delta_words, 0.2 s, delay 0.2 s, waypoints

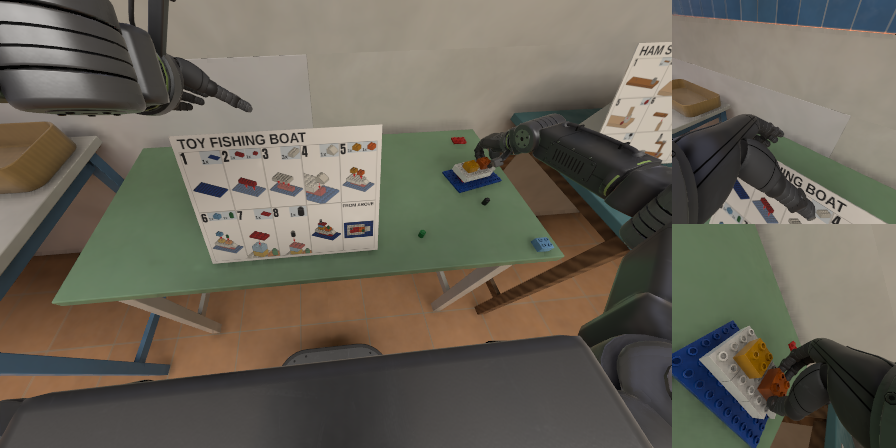R 460 469 551, 34 93 13, -34 -1 94, 27, tips 12 19 104, 20 59 106, 5 59 105, -9 36 47, -18 35 42. L -166 169 341, 46 67 58, 79 -1 -61, 81, tips 13 10 103, 18 -89 104, 3 -89 105, -11 -90 102, -24 -88 86. Base. Camera 533, 0 83 56, 100 0 0

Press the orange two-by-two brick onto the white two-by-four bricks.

R up 4 open 6t500497500i500504500m500503500r500500500l501499501 L away 2 B500500500
